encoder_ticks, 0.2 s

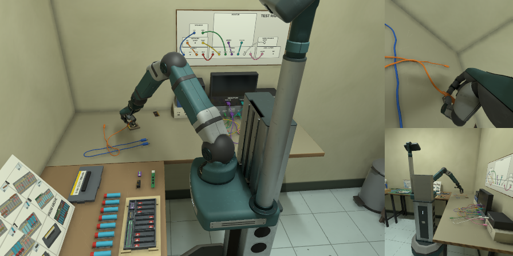R joints 56 41 95 4 -19, 426 -535 893, -11 -18 -98, 75 -66 3, 0, tips 17 36 105, 19 55 108, 7 45 62. Torso joints 606. Base. Camera 245 765 1633, -10 -85 -51, -99 11 2
2684,2512,3126,2094,1836,0,17,36,105,19,55,108,7,45,62,606,0,0,2048

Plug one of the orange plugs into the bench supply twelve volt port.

2729,2466,3209,2060,1833,0,20,50,97,22,39,97,7,45,62,606,0,0,2048
